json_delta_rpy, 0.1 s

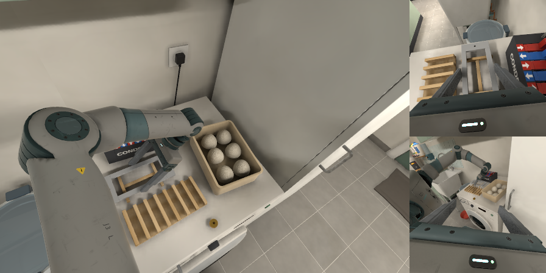R 363 -314 341, 23 87 -43, 85 -40 -34, 128. L 557 379 42, -33 59 -73, 87 48 0, 99. Base. Camera 241 261 701, 59 -14 -79, -4 -99 14

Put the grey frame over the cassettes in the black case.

{"left": {"position": {"x": 0.3, "y": 0.5, "z": 21.2}, "grip": 0.66}}
